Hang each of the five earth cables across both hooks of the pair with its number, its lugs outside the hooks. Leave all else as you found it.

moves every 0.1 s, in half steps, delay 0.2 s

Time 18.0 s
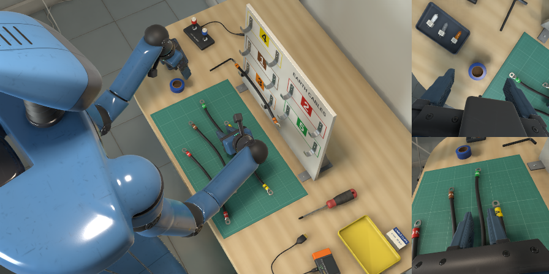C560 R506941512458561567585500553027e480891413 L467919563519596519577497436094e409893494

hold
R500500500500500500473
hold
hold
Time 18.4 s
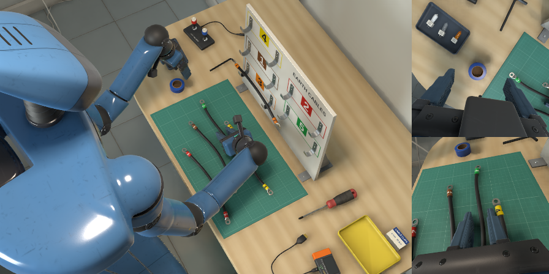C560 R506942512458562567585500553027e480891413 L467919562519596519577497436094e409893494

hold
hold
hold
hold
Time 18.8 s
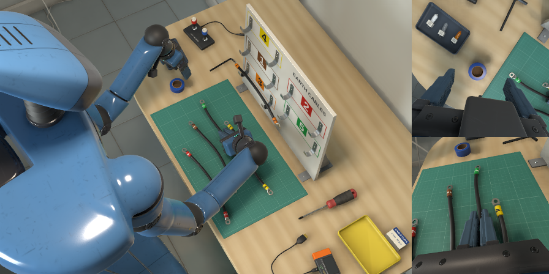C560 R506942512458561567585500553008e480891413 L467919562519596519577497436094e409893494

hold
R500488500501500498500
R500474500501500496500
R500462500506500489500
R501454498513500481500
R509450493518500474500
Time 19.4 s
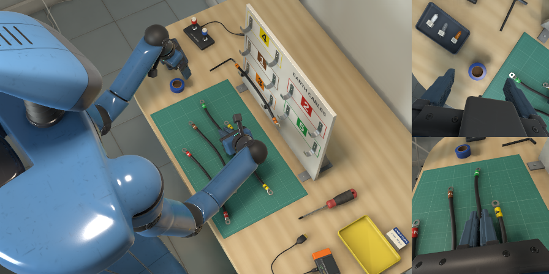C560 R506940512459562567585499552008e479892412 L467919563519596519577497436094e409893494

R520450486519500471500
R532452477519500471500
R542454471518500473500
R550456467518502473500
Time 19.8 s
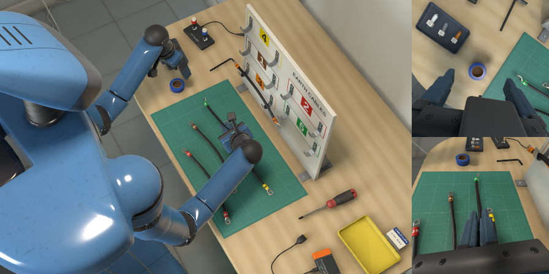C560 R508929511471560574583477551008e474894406 L467919562519596519577497436094e409893494

R551458465517502470500
R551458463517502470500
R553458464519502471500
R553456464519502471500
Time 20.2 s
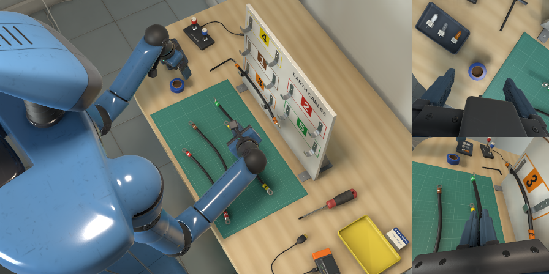C560 R519919504484555582575453546008e471896400 L467919563519596519577497436094e409893494

R554456462516502472500
R553456464516502472500
R553458464517502470500
R551458463517502470500
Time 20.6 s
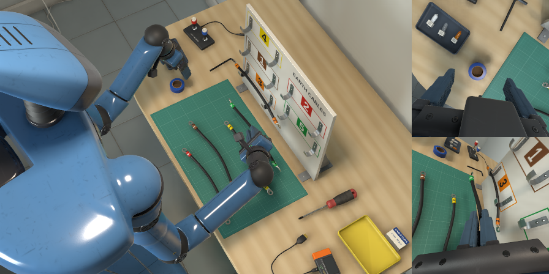C560 R531910495497545589563432537008e470897395 L467919562519596519577497436094e409893494

R551458463517502470500
R549460464516502472500
R545464469515502476500
R532474477511500483500
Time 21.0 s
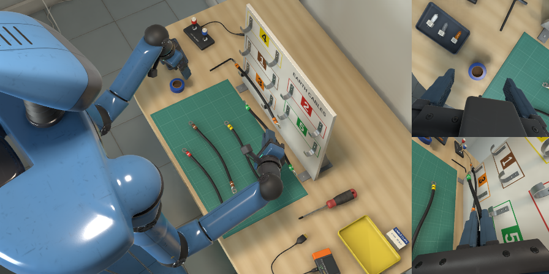C560 R542901487507533594546415526008e470897393 L467919562519596519577497436094e409893494

R519484488506500489500
R508492495
hold
hold
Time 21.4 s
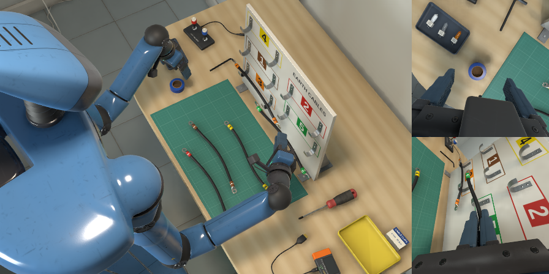C560 R550895482511524596533408519008e472897393 L467919562519596519577497436094e409893494

R500500500501500498500
hold
hold
hold
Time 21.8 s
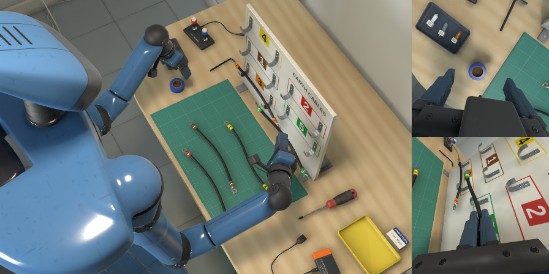C560 R550895482512523597532407519008e472897393 L467919562519596519577497436094e409893494

hold
hold
hold
hold
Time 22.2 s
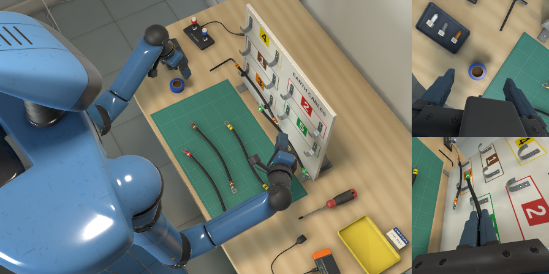C560 R550895482512523597532407518008e472897393 L467919562519596519577497436094e409893494

hold
hold
hold
hold
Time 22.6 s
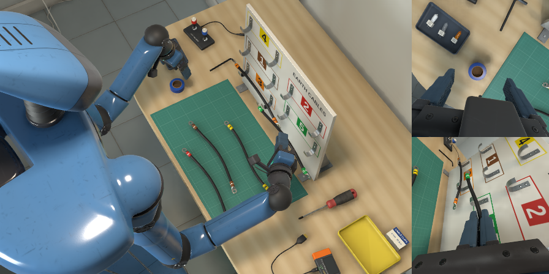C560 R550895482512523597532407518008e472897393 L467919562519596519577497436094e409893494

hold
hold
hold
R512496507503502503500
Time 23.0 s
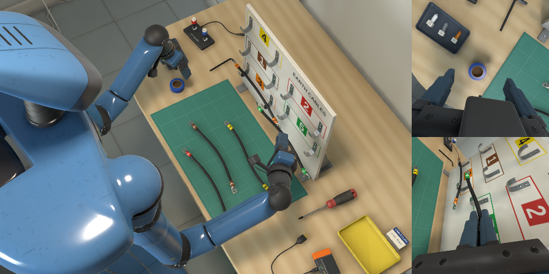C560 R550895482512523597532407518008e472897393 L467919562519596519577497436094e409893494

R526494516507502505500
R535492521509502505500
R539494521509502505500
R536496519506502502500
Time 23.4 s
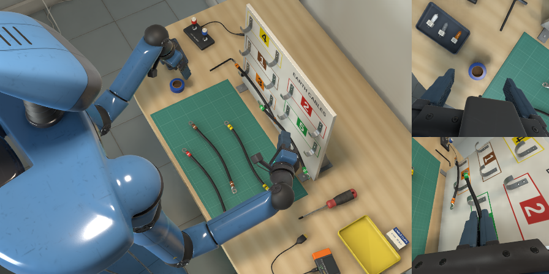C560 R553894483512521597534407516008e474896394 L467919562519596519577497436094e409893494

R529500515
R516512510
R505524504
R502536501
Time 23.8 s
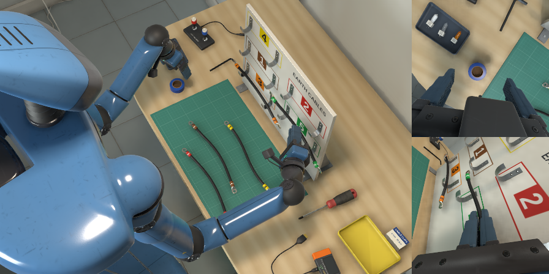C560 R561894487513517598536408512008e481894397 L467919563519596519577497436094e409893494

R501544498
R501540498
R500532500
R500516500
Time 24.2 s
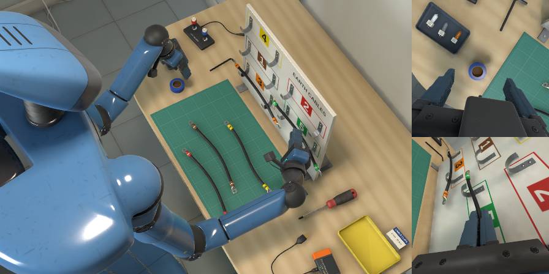C560 R562901488513517598536408512008e482894397 L467919562519596519577497436094e409893494

R498504499
hold
hold
hold
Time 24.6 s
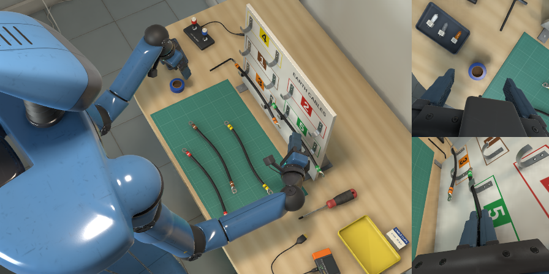C560 R562906488513517598536407512008e481894397 L467919562519596519577497436094e409893494

hold
hold
hold
hold
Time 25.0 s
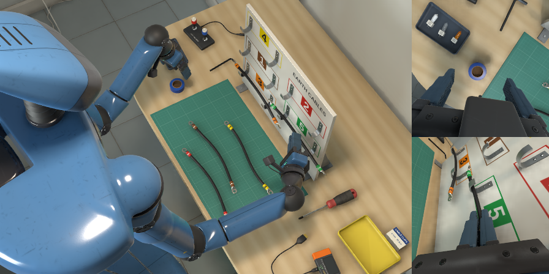C560 R562906488513517598536408512008e481894397 L467919562519596519577497436094e409893494

hold
hold
hold
hold
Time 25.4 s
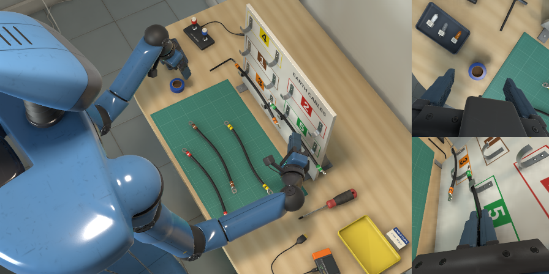C560 R562906488513517598536408512008e481894397 L467919562519596519577497436094e409893494

R500500500500500500512
hold
hold
hold
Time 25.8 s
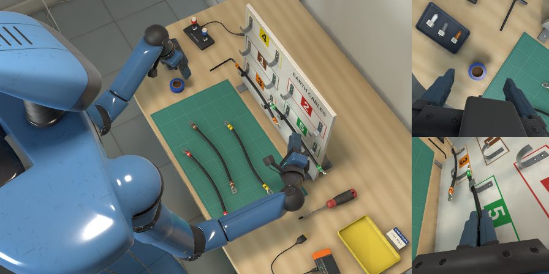C560 R562906488513517598536408512008e481894397 L467919562519596519577497436094e409893494

hold
hold
R497498497
R486496493
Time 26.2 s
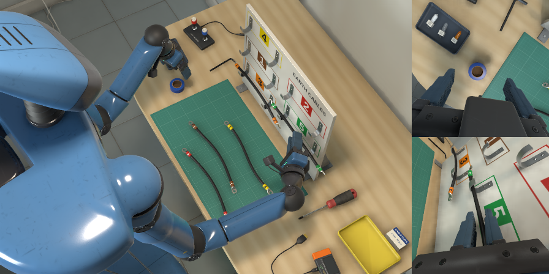C560 R562906488513517598536408512020e481894397 L467919562519596519577497436094e409893494

R467496486499500502500
R444500480497500509500
R430506481494500517507
R430516494491498526500
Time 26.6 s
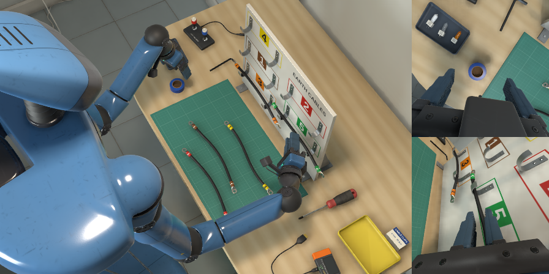C560 R558905486513518598537408512020e478895396 L467919563519596519577497436094e409893494

R437524505487498531500
R443530509484498533500
R447532511484498533500
R447530513484498533500
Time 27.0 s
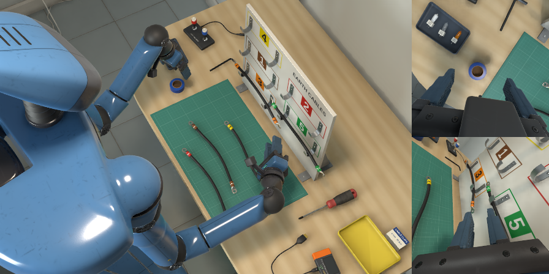C560 R543908485508527596553417519027e468897392 L467919562519596519577497436094e409893494

R445528512484498533500
R447528511483498530500
R447530511481496529500
R447530511480496531500
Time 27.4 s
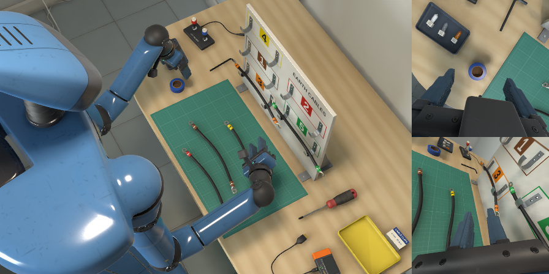C560 R531915487499540592571436528027e465898391 L467919562519596519577497436094e409893494

R447528511480496531500
R447528511481496529500
R447528511481496529500
R447528511479494529500
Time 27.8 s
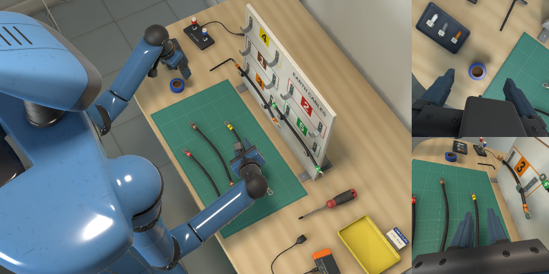C560 R520922490486551585583459538027e464898392 L467919562519596519577497436094e409893494

R449528511479494529500
R454526511480496525500
R459522507482496521500
R473514505488496515500
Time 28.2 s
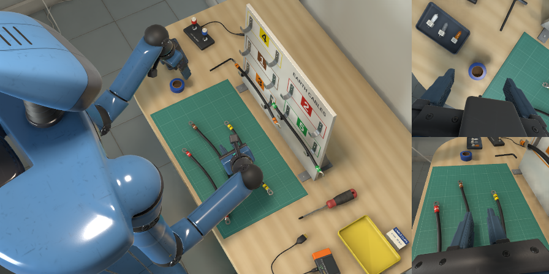C560 R508928492471559576588484546027e466897394 L467919562519596519577497436094e409893494

R484508503495498509500
hold
R498500499
hold
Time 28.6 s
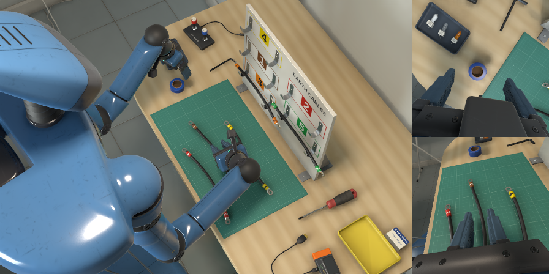C560 R502932494462561569588499548027e467897396 L467919563519596519577497436094e409893494

hold
R500508500500498500500
R499518502500496500500
R501532503
R501542503500498500500
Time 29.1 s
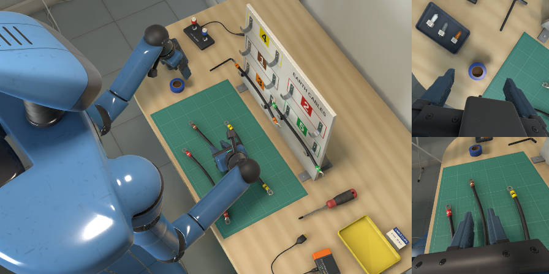C560 R501933494462561569587500549027e467897396 L467919562519596519577497436094e409893494

R500536500
R500522500
R500510500
hold
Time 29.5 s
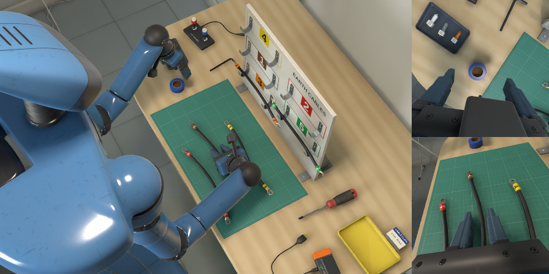C560 R501941494460561568586500550027e469897398 L467919563519596519577497436094e409893494

R500500500
R501500498500500500473
hold
hold
hold
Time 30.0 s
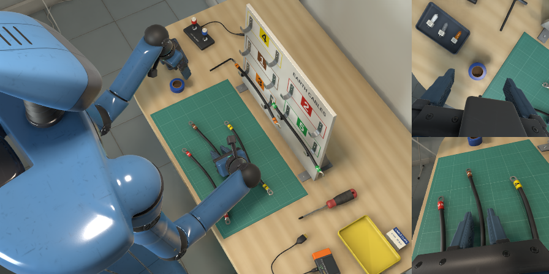C560 R501942494460561568586500550027e469897398 L467919562519596519577497436094e409893494

hold
hold
hold
hold
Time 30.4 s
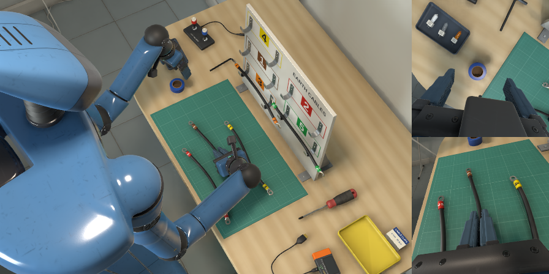C560 R502942494460561568586500550008e469897398 L467919562519596519577497436094e409893494

R500488500
R500474500501500496500
R500462500507500488500
R499452502511500481500
R503448510515500476500
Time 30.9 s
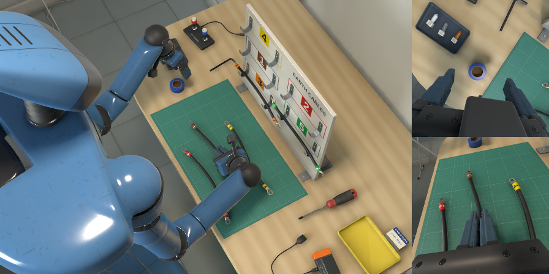C560 R502940494461562569586499550008e468897397 L467919563519596519577497436094e409893494

R508446518516500472500
R513444528517500470500
R520442539519500471500
R522440546519500471500
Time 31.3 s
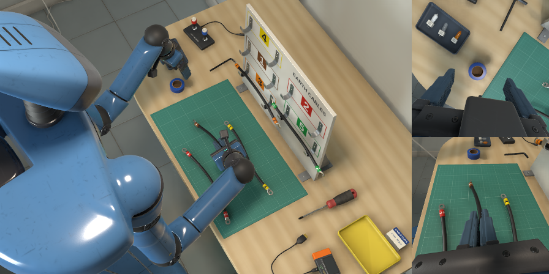C560 R502929496472560575584478549008e464898394 L467919562519596519577497436094e409893494

R523438549517502470500
R523438549517502470500
R524438547519500471500
R523438549519500471500
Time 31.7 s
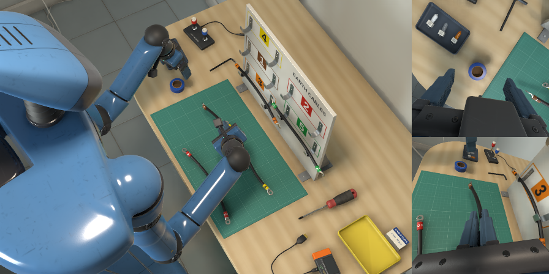C560 R507916506486555582576453544008e466897396 L467919563519596519577497436094e409893494

R523440549517502470500
R523440549517502470500
R524438547517500470500
R524438547517500470500
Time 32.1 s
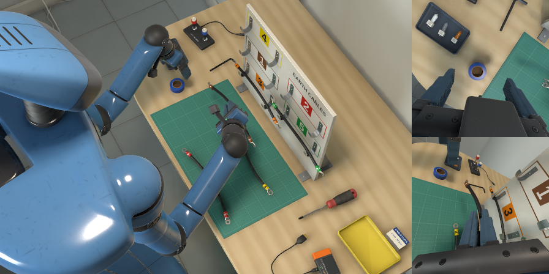C560 R512902516498545589563432536008e468896402 L467919562519596519577497436094e409893494

R524440547517500470500
R520444544516502474500
R518450538515502476500
R513462528511500481500
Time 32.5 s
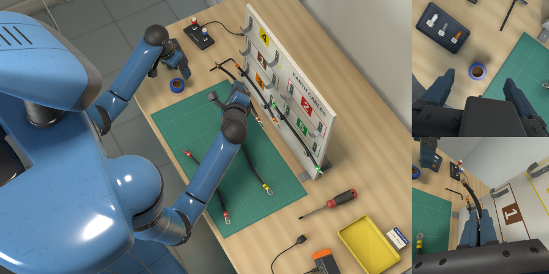C560 R518889527507533594545415526008e472894408 L467919562519596519577497436094e409893494

R508476518506500489500
R504488508
R500496500503500499500
hold
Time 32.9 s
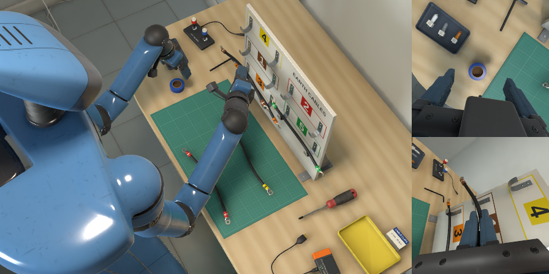C560 R521881534511524596533408519008e474892413 L467919563519596519577497436094e409893494

hold
hold
hold
hold
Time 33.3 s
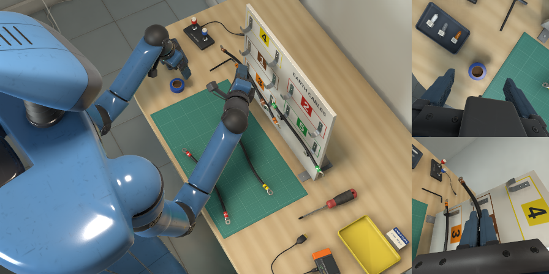C560 R521880534512523597533407518008e474893413 L467919562519596519577497436094e409893494

hold
hold
hold
hold
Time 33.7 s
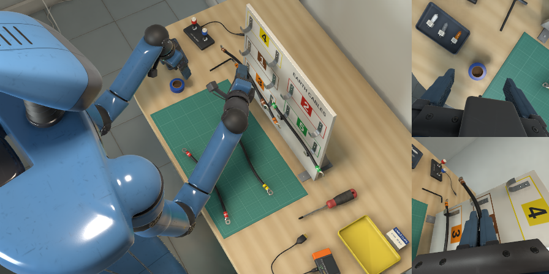C560 R521880534512523597533407518008e474893413 L467919563519596519577497436094e409893494

hold
hold
hold
hold
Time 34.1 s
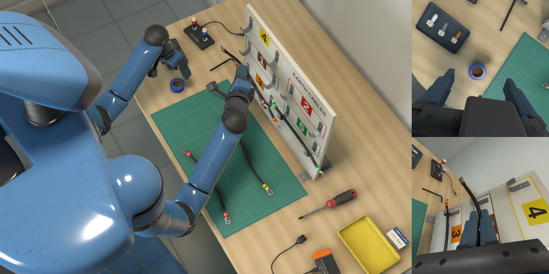C560 R521880534512523597533407518008e474893413 L467919563519596519577497436094e409893494

hold
hold
hold
hold
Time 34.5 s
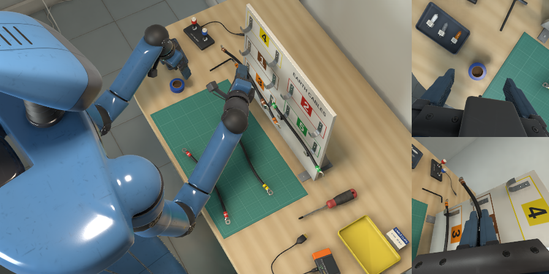C560 R521880534512523597533407518008e474893413 L467919563519596519577497436094e409893494

hold
hold
hold
R514498507504500501500
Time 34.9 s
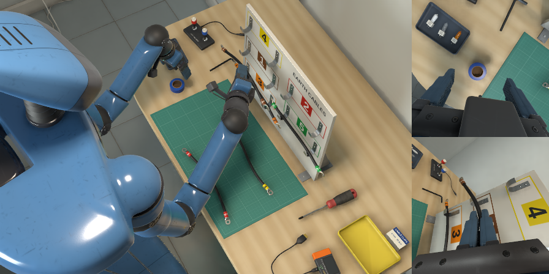C560 R521880534512523597533407518008e474893413 L467919563519596519577497436094e409893494

R528496516507500505500
R537494520511502506500
R541494521511502506500
R536496519
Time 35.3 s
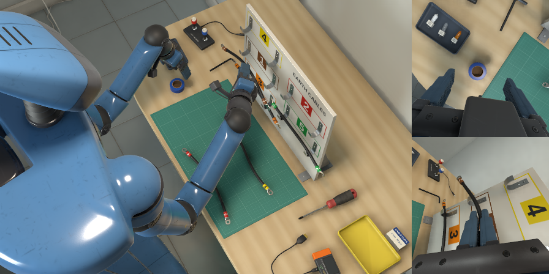C560 R524880536511521597534407516008e476892415 L467919562519596519577497436094e409893494

R529500515
R516512508
R508524503
R502534501
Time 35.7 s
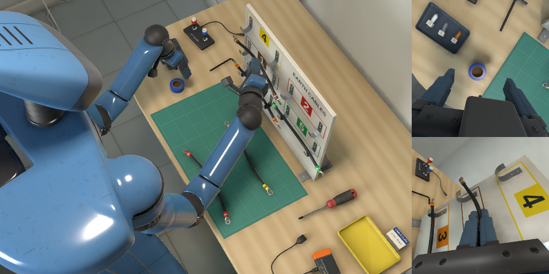C560 R532880540511516598537408511008e480889419 L467919563519596519577497436094e409893494

R500542500
R498540499
R498530499
R498518499
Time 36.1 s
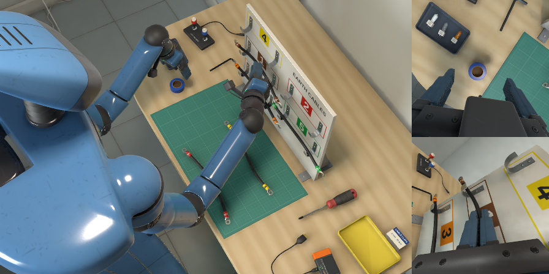C560 R533887541511516598537408511008e480889419 L467919562519596519577497436094e409893494

hold
hold
hold
hold
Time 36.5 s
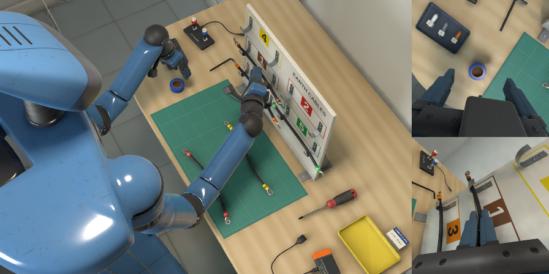C560 R533891541512516598536408511008e480889418 L467919562519596519577497436094e409893494

R500500500500500500512
hold
hold
hold
